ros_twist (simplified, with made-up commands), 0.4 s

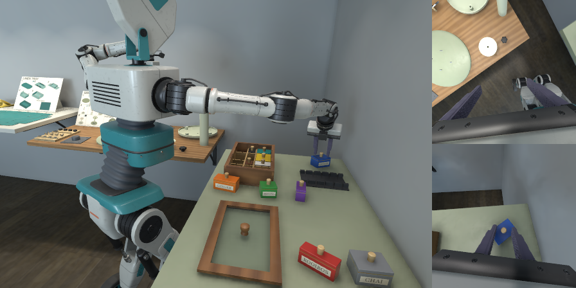R 651 -517 68, 49 11 -86, 21 -98 0, 42. L 360 320 276, 0 0 -100, 0 -100 0, 128. Camera -531 -839 480, 74 59 -32, 62 -78 2

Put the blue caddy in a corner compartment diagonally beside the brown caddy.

right_twist: {linear: {x: 0.000, y: -0.001, z: -0.010}, angular: {x: 0.00, y: 0.01, z: 0.00}}
right_gripper: {position: 0.002}
left_twist: {linear: {x: 0.000, y: 0.000, z: 0.000}, angular: {x: 0.00, y: 0.00, z: 0.00}}
left_gripper: {position: 0.128}
